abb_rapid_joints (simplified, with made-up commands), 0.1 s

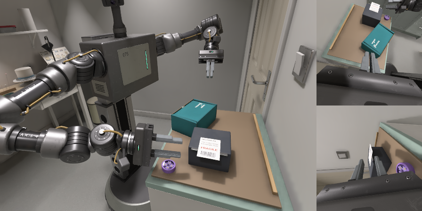R joints 59 77 -90 129 18 -17 -37, 540 -292 105, 84 53 -15, 2 -30 -95, 31. L joints 106 51 -86 131 -51 6 -70, 467 125 189, 25 -66 -71, -93 -36 0, 5. Torso joints 697. Base. Camera 736 -605 431, -56 69 -45, 80 59 -8
T_ROB_R: MoveAbsJ [59.3,77.1,-89.7,128.7,18.0,-17.4,-37.1], v10, fine, tool0;
T_ROB_R: g_MoveTo 31.4;
T_ROB_L: MoveAbsJ [106.2,51.0,-86.4,130.6,-51.3,6.1,-69.9], v10, fine, tool0;
T_ROB_L: g_MoveTo 5.0;
Set_torso [696.5];
Set_base [0.0,0.0,0.0];

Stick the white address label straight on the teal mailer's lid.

T_ROB_R: MoveAbsJ [57.0,73.6,-89.2,128.0,22.2,-23.2,-28.3], v150, fine, tool0;
T_ROB_L: g_MoveTo 7.5;
